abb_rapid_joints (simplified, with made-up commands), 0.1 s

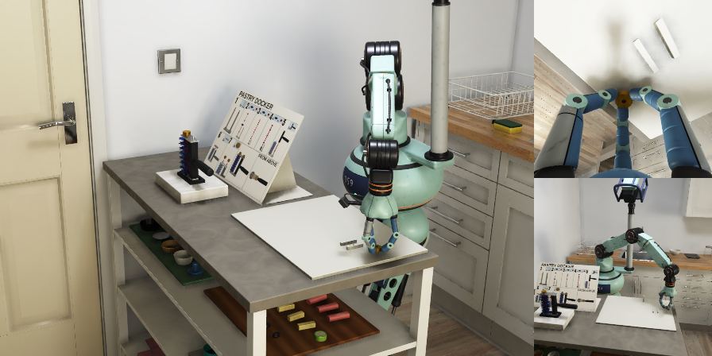R joints -53 54 70 -5 53 -144, 372 503 894, 0 0 -100, -94 -33 0, 21, tips 0 -18 146, 16 10 146, -16 9 146. Torso joints 308. Base. Camera 1498 1942 1717, -46 -82 -33, -88 48 1
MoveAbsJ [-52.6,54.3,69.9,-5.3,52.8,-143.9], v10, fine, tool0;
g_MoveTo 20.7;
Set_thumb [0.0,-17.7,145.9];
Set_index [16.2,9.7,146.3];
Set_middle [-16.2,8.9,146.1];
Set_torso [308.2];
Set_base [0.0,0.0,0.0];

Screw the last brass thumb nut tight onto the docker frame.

MoveAbsJ [-51.1,50.2,74.1,-5.2,52.6,-145.0], v200, fine, tool0;
g_MoveTo 5.2;
Set_thumb [0.0,-11.7,142.9];
Set_index [7.1,3.7,141.3];
Set_middle [-9.2,4.9,142.6];
